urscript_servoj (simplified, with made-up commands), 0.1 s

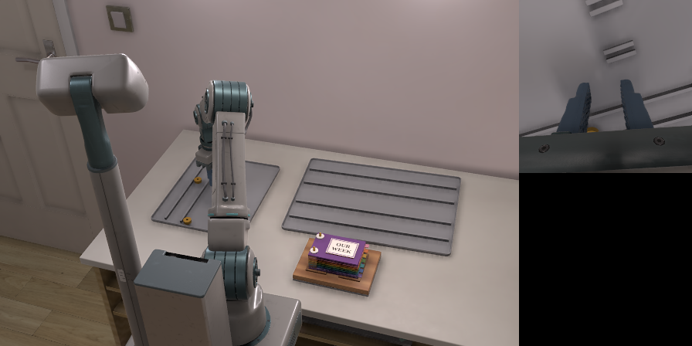R joints -13 44 17 89 -16 51 -37, 576 241 78, -1 -1 -100, -96 28 1, 30. Torso joints 499. Base. Camera -898 -452 1285, 75 28 -59, 31 -95 -6
servoj([-0.2345, 0.7615, 0.3022, 1.5528, -0.2718, 0.8816, -0.6490])
rq_move(185)
set_torso([0.499])
set_base([0.000, 0.000, 0.0000])

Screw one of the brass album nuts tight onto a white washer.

servoj([-0.3103, 0.9123, 0.3123, 1.2955, -0.3004, 0.9870, -0.6898])
rq_move(184)
set_base([0.000, 0.000, 0.0001])
